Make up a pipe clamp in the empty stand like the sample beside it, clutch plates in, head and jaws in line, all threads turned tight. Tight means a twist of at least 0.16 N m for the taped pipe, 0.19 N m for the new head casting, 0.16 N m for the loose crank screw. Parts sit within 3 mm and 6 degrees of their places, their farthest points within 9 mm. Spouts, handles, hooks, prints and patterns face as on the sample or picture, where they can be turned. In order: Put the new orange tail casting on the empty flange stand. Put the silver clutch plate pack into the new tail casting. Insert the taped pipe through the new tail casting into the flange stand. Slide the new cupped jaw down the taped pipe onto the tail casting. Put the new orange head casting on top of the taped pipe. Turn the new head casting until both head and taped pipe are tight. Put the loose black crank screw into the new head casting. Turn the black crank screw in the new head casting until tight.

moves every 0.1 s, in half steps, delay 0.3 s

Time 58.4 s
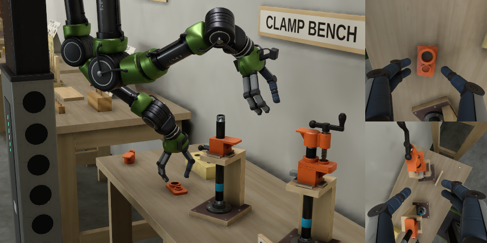C515 R555584598540591489444515419061t500460646i512538647m488538647e452568628 L495673707500600500593500536060t500539646i512462647m488462647e414568727

L500526500
L500540500
L500546500
L500542500
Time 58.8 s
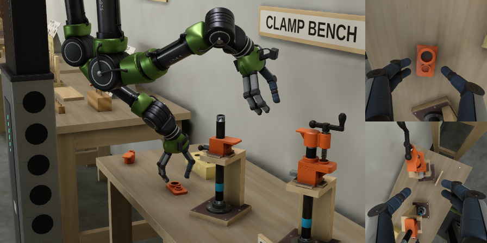C515 R555584598541591489444515419061t500460646i512538647m488538647e452568628 L496675707500600500593500536060t500539646i512462647m488462647e415568726

L498534500
L498522500
hold
hold
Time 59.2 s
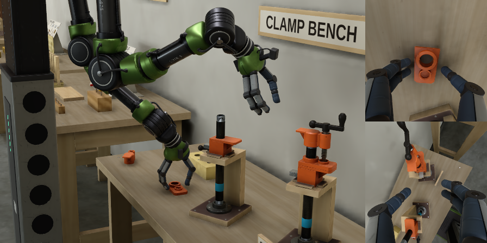C515 R555584598540591489444515419061t500460646i512538647m488538647e452568628 L496682706500600500593500536060t500539646i512462647m488462647e421567724

L498502500500498498500
hold
hold
hold
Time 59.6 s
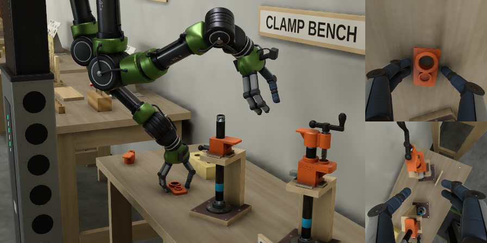C515 R555584598541591489444515419061t500460646i512538647m488538647e452568628 L496683706500600500593500536060t500539646i512462647m488462647e423567723

L498502500500500500500
hold
hold
L496500502
hold
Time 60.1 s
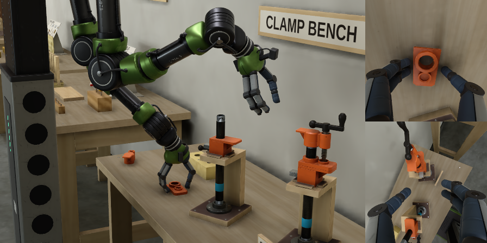C515 R555584598541591489444515419061t500460646i512538647m488538647e452568628 L496683706500600500593500537061t500539646i512461646m488461647e423567723

hold
Lt500501500
Lt500496500i500504500m500504500
Lt500488500i500512500m500512500
hold
Lt500496500i500503500m500503500
Lt500489497i500508498m500507498
Lt500477491i500517495m500517495
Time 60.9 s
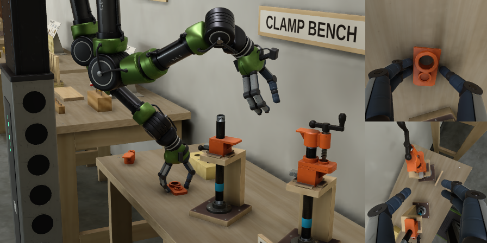C515 R555584598541591489444515419061t500460646i512538647m488538647e452568628 L496683706500600500593500537049t500533646i512467647m488466647e423567723

Lt500468486i500525492m500524492
L498488500t500470488m500524493
L498474500t500469488i500527492m500527492
L498460500i500528492
L498452500
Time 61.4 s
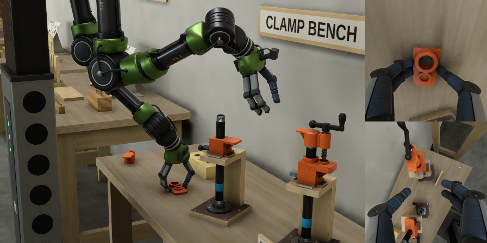C515 R555584598540591489444515419061t500460646i512538647m488538647e452568628 L496683706500600500593500537043t500529644i512469646m488468646e422567723

L498460500
L498472500
hold
hold
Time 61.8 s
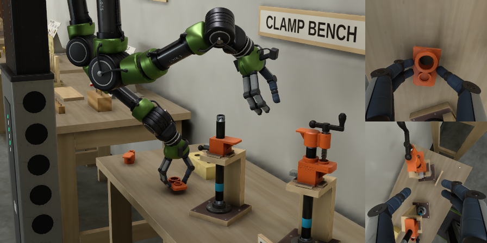C515 R555584598541591489444515419061t500460646i512538647m488538647e452568628 L496678706500600500593500537043t500529644i512469646m488469646e418567725

hold
hold
L505478490498496498500
L511456481498492496500
L518426467498488494500
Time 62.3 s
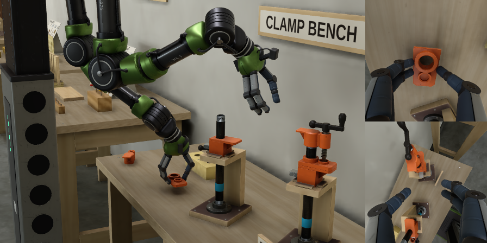C515 R555584598540591489444515419061t500460646i512538647m488538647e452568628 L496676706500600500593500537043t500529644i512469646m488469646e416568726

L523402457498484494500
L523382449498482494500
L525370443496480494500
L525364443496478496500
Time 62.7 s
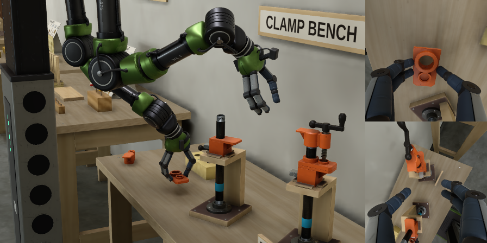C515 R555584598541591489444515419061t500460646i512538647m488538647e452568628 L498669703502600499591498541043t500529644i512469646m488469646e413568727

L527362444496478496500
L527360444496478496500
L527360442496480496500
L527360442496480496500
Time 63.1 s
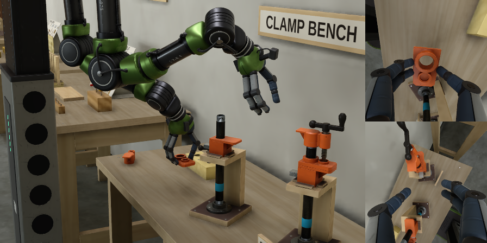C515 R555584598540591489444515419061t500460646i512538647m488538647e452568628 L503649695506600498586496551043t500529644i512469646m488469646e413568727

L527362442496480496500
L529362442498478498500
L529364442498478498500
L536366436498478500500
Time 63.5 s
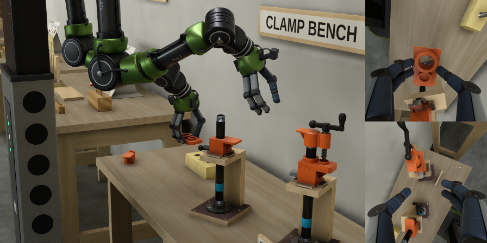C515 R555584598540591489444515419061t500460646i512538647m488538647e452568628 L507627686508600497580495560043t500529644i512469646m488469646e417567723

L544374430498478502500
L559394419500478504500
L573418410502478508500
L582458409501480510500
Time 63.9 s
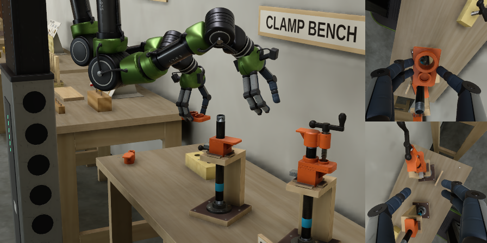C515 R555584598541591489444515419061t500460646i512538647m488538647e452568628 L513607676510599497572495569043t500529644i512469646m488469646e428565715

L581492413503480514500
L566518430503484512500
L549526449503488510500
L528520472502492506500
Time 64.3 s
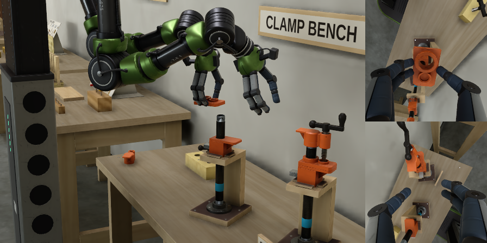C515 R555584598540591489444515419061t500460646i512538647m488538647e452568628 L525595662506600499564497577043t500529644i512469646m488469646e446555700

hold
hold
hold
Lt500470489i500528491
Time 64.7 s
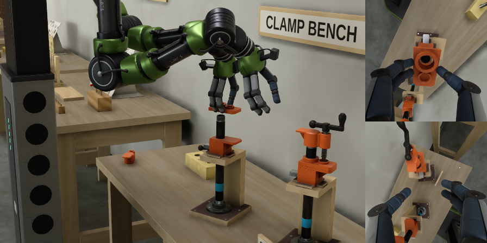C515 R556584598540591489444515419061t500460646i512538647m488538647e452568628 L533599654500600501559499581043t500529644i512469646m488469646e454548693

hold
L498498500
L498506500498502500500
L498514500
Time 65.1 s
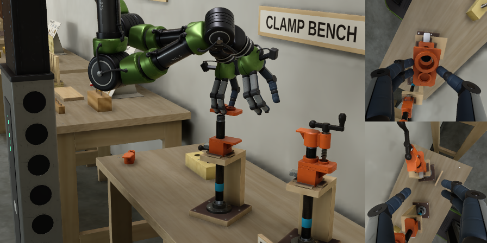C515 R555584598541591489444515419061t500460646i512538647m488538647e452568628 L533600654499600501558500582043t500529644i512469646m488469646e455547692

L498518502
L498516502
L498514502
L498510500
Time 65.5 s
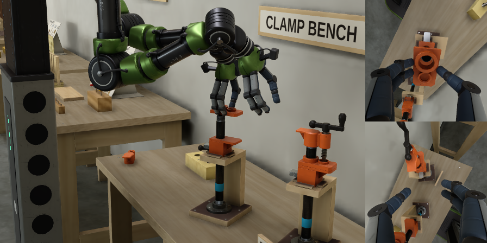C515 R555584598540591489444515419061t500460646i512538647m488538647e452568628 L533601654499600500558500581043t500529644i512469646m488469646e455547693

L498506500
hold
hold
hold
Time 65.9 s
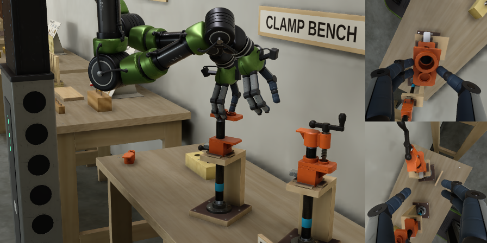C515 R555584598540591489444515419061t500460646i512538647m488538647e452568628 L533604654499600500559500581043t500529644i512469646m488469646e455547693

hold
L498510502
L498524502
L498540502
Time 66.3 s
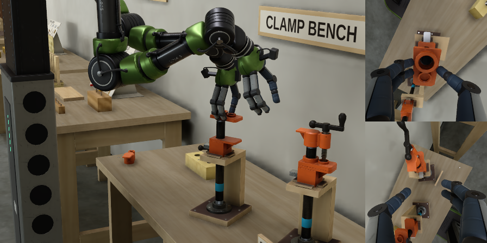C515 R555584598540591489444515419061t500460646i512538647m488538647e452568628 L533605654499600500559500581043t500529644i512469646m488469646e455547693

L498548502
L498556502
L496568502t500469487i500526492m500526492
L496566502
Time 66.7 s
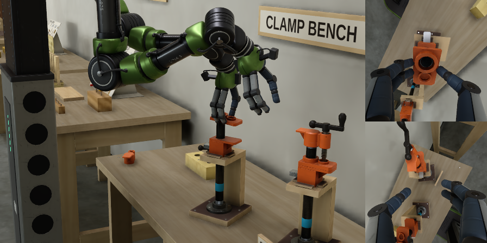C515 R555584598541591489444515419061t500460646i512538647m488538647e452568628 L533607654499600500559500581043t500529644i512469646m488469646e455547692

L496542500t500479492i500516496m500516496
L494528504t500492500i500512499m500507501
L492518508t500504506i500507501m500499504
L492512508t500510508i500503501m500495504
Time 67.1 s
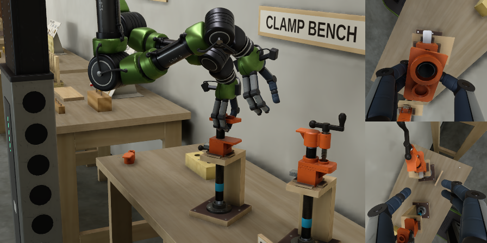C515 R556584598540591489444515419061t500460646i512538647m488538647e452568628 L534616653499600500559501581010t500511638i512482642m488486641e456546692

Lt500510506i500501501m500494503
Lt500508504i500500501
Li500500501m500496501
Lt500503500i500500501m500497500
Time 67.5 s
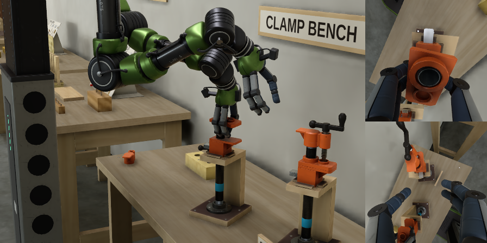C515 R555584598541591489444515419061t500460646i512538647m488538647e452568628 L534619653499600500559501581003t500508641i512486644m488490644e457545691

Lt500502500m500497500
L496500504i500501500m500499500
Lt500499500i500501500m500501500
L496498504t500499500i500500499
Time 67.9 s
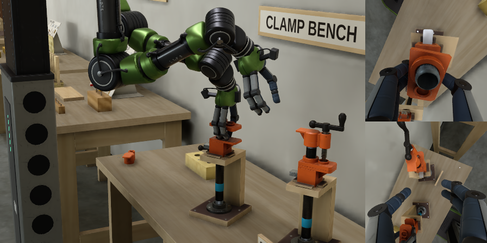C515 R555584598540591489444515419061t500460646i512538647m488538647e452568628 L534620653499600500558501581017t500517645i512482646m488483645e457545691

L496496504t500501500i500498500m500499500
L496492504t500502500i500497500m500498500
L496480504t500504500i500496500m500496500
L496464502t500514500i500487500m500487500
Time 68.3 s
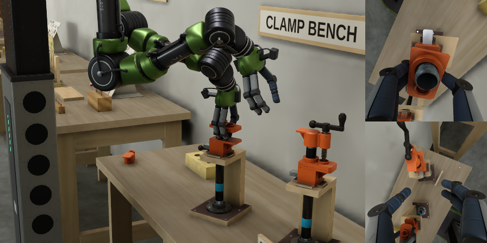C515 R555584598541591489444515419061t500460646i512538647m488538647e452568628 L534620653499600500559501581019t500518645i512481646m488482646e457545691

L496438502t500523500i500480500m500478500
L498414500t500523499i500479499m500477499
L498402500t500517499i500484499m500482499
L498406502t500502500i500497500m500497500
